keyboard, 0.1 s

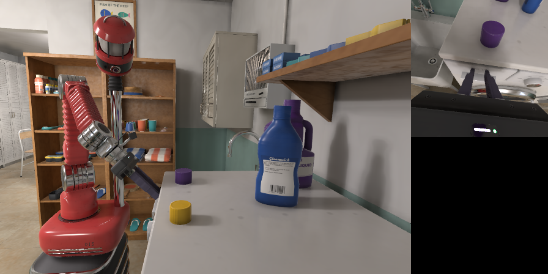R -161 304 734, 70 71 8, 11 0 -99, 30. Camera 1360, 0 14 99, 100 -3 0

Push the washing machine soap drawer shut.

> a7 r11 s2 q1 l1 z40
